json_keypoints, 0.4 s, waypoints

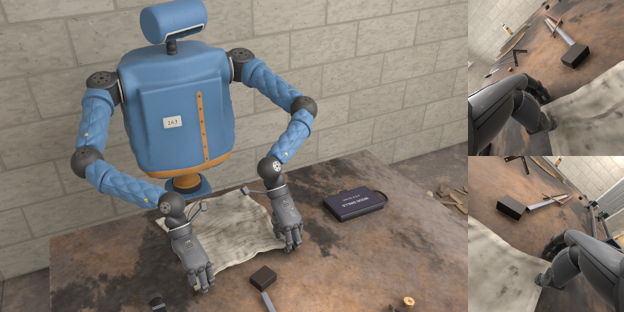R 677 -140 18, -1 0 -100, 99 14 -1, 42, tips 17 18 124, 26 76 124, 6 76 125, -13 40 67. L 640 131 17, -1 -1 -100, -99 -14 2, 42, tips 16 -17 124, 26 -76 125, 6 -76 125, -13 -40 67. Camera 1427 -300 873, -80 29 -53, 37 93 -5
{"right": {"points": [678.4, -139.7, 137.6, 646.2, -144.3, 18.0, 707.2, -135.8, 17.1], "thumb": [16.9, 17.7, 123.8], "index": [26.2, 75.7, 124.4], "middle": [5.6, 75.8, 124.6], "ring": [-13.1, 40.5, 66.8]}, "left": {"points": [642.0, 131.8, 137.0, 609.5, 126.9, 17.5, 671.0, 135.3, 16.6], "thumb": [16.3, -17.4, 123.6], "index": [26.2, -76.0, 124.7], "middle": [5.6, -76.0, 124.7], "ring": [-13.1, -40.4, 66.8]}}

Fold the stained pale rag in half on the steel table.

{"right": {"points": [673.5, -140.3, 132.9, 646.4, -144.3, 13.2, 697.1, -137.1, 12.5], "thumb": [17.0, 23.4, 123.5], "index": [26.1, 72.0, 124.3], "middle": [5.6, 71.5, 124.1], "ring": [-13.1, 39.5, 66.8]}, "left": {"points": [637.5, 131.2, 131.6, 608.7, 126.9, 12.0, 662.5, 134.3, 11.1], "thumb": [17.3, -23.8, 123.1], "index": [26.0, -71.5, 124.2], "middle": [5.6, -71.7, 124.1], "ring": [-13.1, -40.4, 65.8]}}
